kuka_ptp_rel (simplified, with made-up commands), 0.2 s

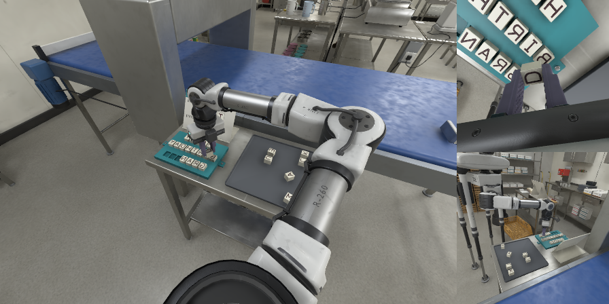R joints 42 103 -93 104 -78 84 28, 728 88 73, 0 1 -100, 55 -83 0, 25. Torso joints 606. Base. Head 2 46. Camera 251 2 559, 70 2 -72, 3 -100 0

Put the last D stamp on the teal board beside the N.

PTP_REL {A1 -7.84, A2 -0.92, A3 -0.14, A4 -3.86, A5 -0.87, A6 0.76, A7 -10.67}
GRIP(0.0)
